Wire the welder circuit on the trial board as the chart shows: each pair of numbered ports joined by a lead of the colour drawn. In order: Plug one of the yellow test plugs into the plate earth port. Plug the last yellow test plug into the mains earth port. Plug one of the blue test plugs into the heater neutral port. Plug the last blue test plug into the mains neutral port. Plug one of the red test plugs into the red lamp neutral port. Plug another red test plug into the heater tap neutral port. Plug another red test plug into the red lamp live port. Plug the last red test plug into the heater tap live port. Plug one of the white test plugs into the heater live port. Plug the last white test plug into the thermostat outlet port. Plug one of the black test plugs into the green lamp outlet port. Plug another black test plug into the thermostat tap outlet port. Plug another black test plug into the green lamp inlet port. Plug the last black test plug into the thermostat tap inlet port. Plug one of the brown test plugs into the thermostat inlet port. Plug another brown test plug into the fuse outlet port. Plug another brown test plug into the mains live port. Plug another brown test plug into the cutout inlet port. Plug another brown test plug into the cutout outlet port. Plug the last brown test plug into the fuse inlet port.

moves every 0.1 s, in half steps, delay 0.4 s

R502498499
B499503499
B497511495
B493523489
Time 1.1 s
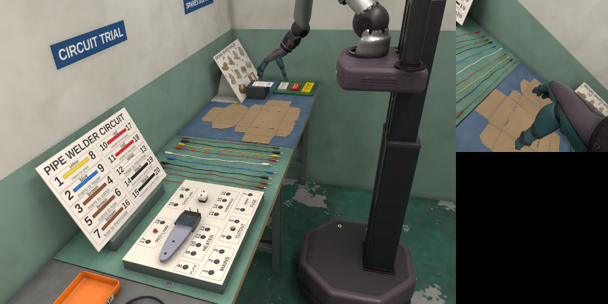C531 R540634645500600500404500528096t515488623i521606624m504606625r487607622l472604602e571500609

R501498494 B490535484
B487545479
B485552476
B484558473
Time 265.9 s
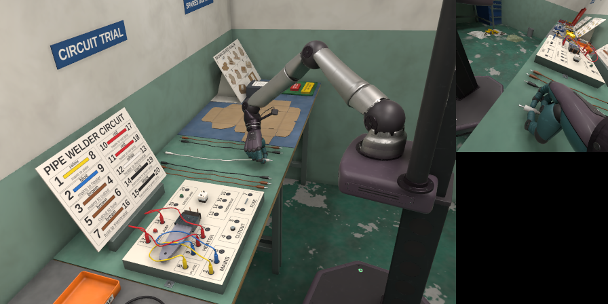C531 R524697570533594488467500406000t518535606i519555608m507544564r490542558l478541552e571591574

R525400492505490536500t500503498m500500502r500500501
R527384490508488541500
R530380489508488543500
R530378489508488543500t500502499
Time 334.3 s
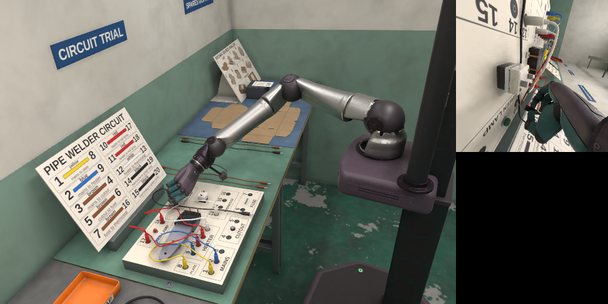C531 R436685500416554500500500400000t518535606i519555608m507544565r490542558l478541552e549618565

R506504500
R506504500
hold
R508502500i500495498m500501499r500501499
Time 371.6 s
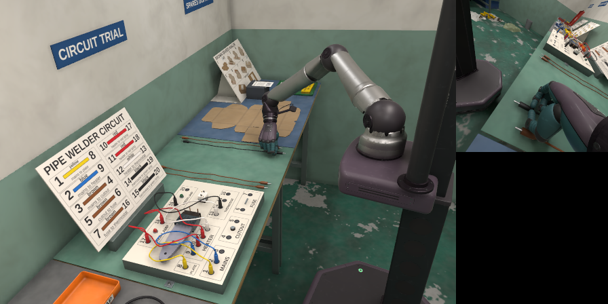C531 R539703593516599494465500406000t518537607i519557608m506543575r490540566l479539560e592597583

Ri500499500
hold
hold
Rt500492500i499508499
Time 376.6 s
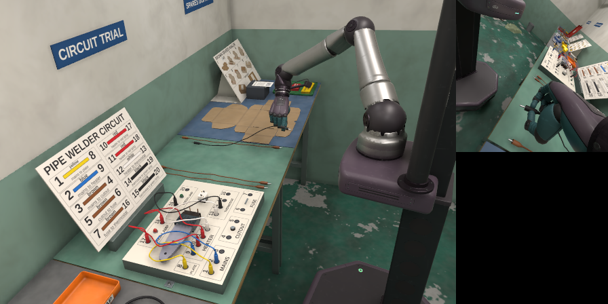C531 R546668590497600499470498405000t518535606i519555608m506545566r490542558l478541553e611571571

R511382497510496542500t500506498i501494497
R511382497510494542500
R511382497510494542500
R512386495510494542500
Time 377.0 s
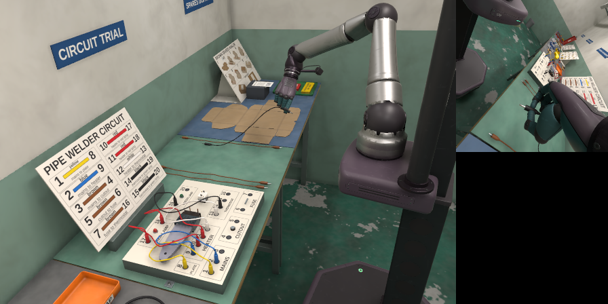C531 R547648590473596506474498403000t518535606i519555607m506545563r490543556l478542551e623561561

R509402496510496535500
R500422498509496529500
R471446507506494526500
R438464517505492528500t501505498i501495498
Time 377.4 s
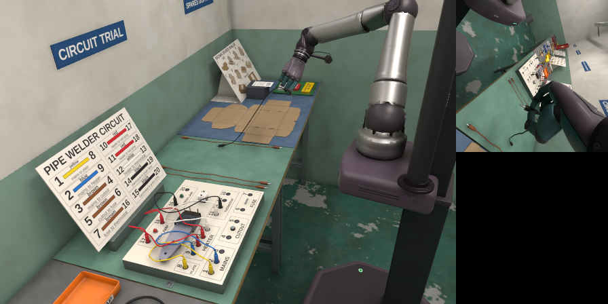C531 R547628590450586510477499403000t518535606i519555608m507545563r490543556l478542551e633555551

R412474523505492528500t501503499i500497499
R401478527505492530500m500500501r500499501l501499501e472536563
R399478526505492530500m500500502r500499502l501499502
R403480527505492528500
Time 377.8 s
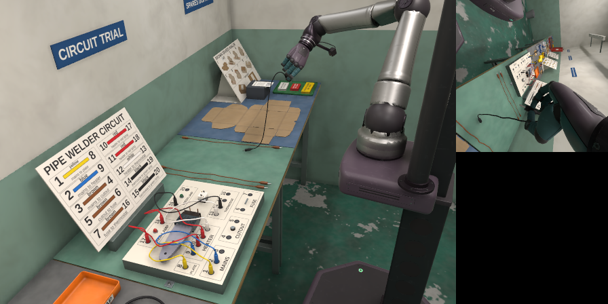C531 R544616591437576512480499402000t518535606i519555608m507545563r490543556l478542551e636555549

R416482524504494524500t500504498i501496497
R434484518503496519500
R461476509503498513500t500503498i500497498
R483468502t500503499m500500501
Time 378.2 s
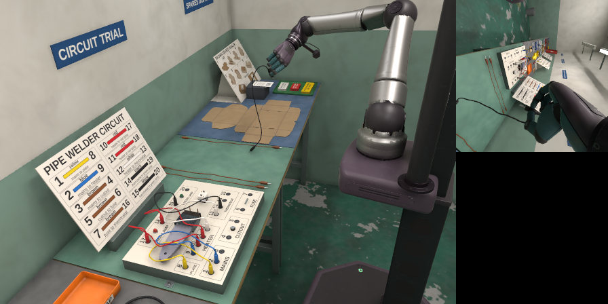C531 R527613596424564511486499401000t518535606i519555608m507545565r490542558l479541553e631562560

R496460499r500500501
R500456498m500500502
R500456498
R501458496
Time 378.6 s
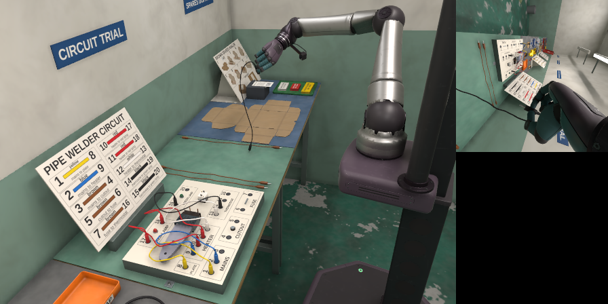C531 R518609598419558510488500401000t518535606i519555608m507545565r490542558l479541553e627565565

R501470496
hold
hold
hold
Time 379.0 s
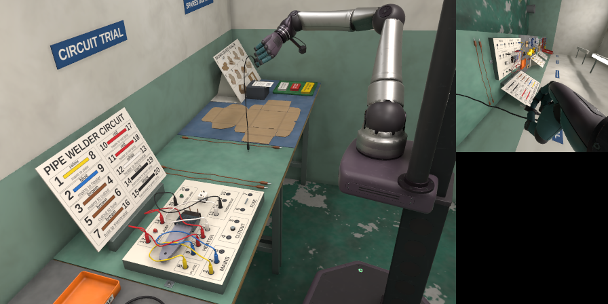C531 R517602599419557510487500401000t518535607i519555608m507544567r490542559l479541553e626564563

hold
Re502510507
Re514526518
Re522540528
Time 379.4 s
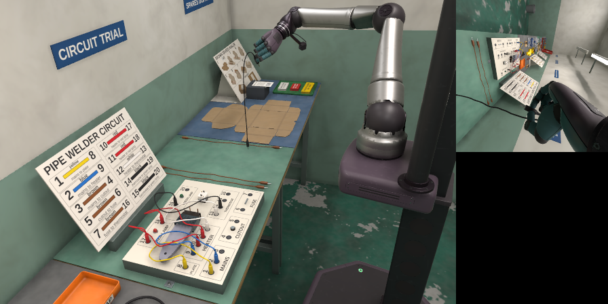C531 R517600598419557510487500401000t518535607i519555608m507544567r490542559l479541553e626563563

Re526550535
Re526556537
Re519548532
hold
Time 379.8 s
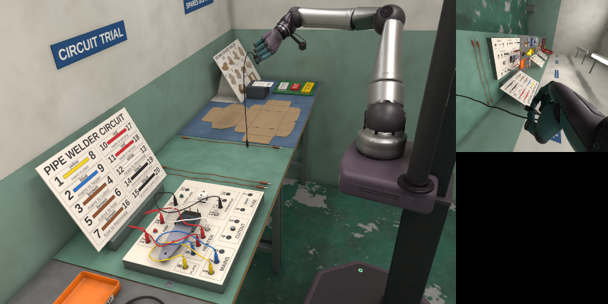C531 R517600598419557510488500401000t518535607i519555608m507544567r490542559l479541553e628566565

hold
hold
hold
R504472493500496500500
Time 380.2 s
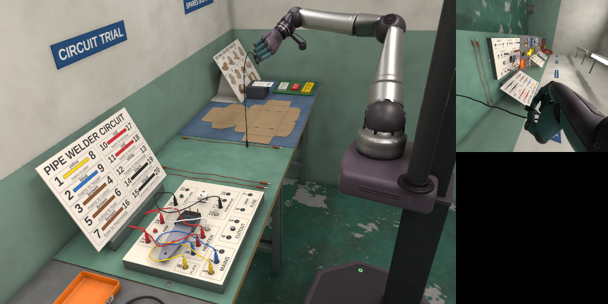C531 R517600599419557510487500401000t518535607i519555608m507544567r490542559l479541553e632574570

R507446487500494500500
R511424480500490500500
R513418472500486500500
R517416463500482500500
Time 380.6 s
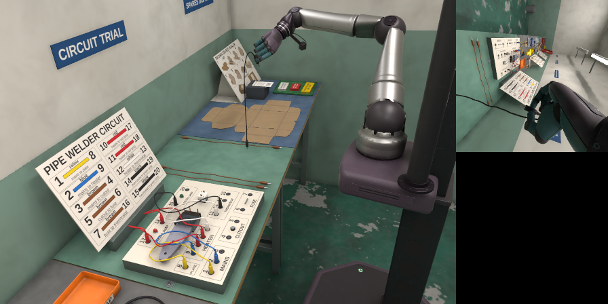C531 R518600598419557510488500401000t518535607i519555608m507544567r490542559l479541553e632574570

R521420458500478500500
R525442451500474500500
R527466441500470500500t501504498l500500501
R528486431500466502500t501505498m500500499
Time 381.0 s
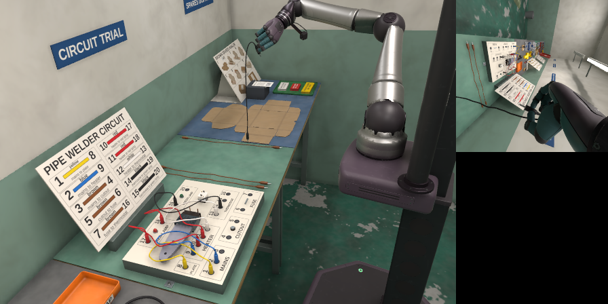C531 R519587595418557504495500400000t518535607i519555608m507544567r490542559l479541553e629571568

R528494420500464502500t501504498r500500499l500500499
R527498408500464500500i500498499l500500499
R523498399500464500500l501500500
R517498389500466500500r500500501
